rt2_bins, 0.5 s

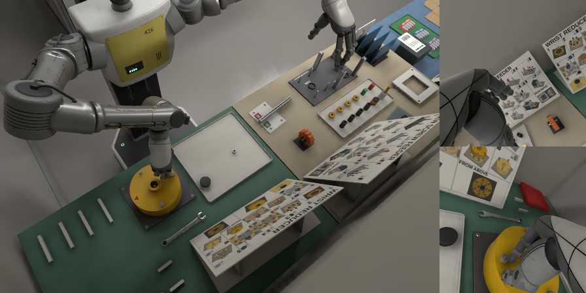R 516 -151 85, 0 0 -100, 82 -58 0, 4, tips 16 36 134, 17 65 135, 7 47 80, -11 44 71. L 590 382 405, 0 0 -100, -100 0 0, 104, tips 9 10 133, 25 -112 135, 7 -113 135, -11 -113 131. Base. Camera 915 -279 1025, -35 31 -88, 60 80 4

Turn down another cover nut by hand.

0 141 122 128 128 128 128 244 128 128 128 128 129 128 128 128 128 128 128 128 128 128 128 128 128 128 0 128 128 128 128 128 128 128 128 128 128 128 128 128 128 128
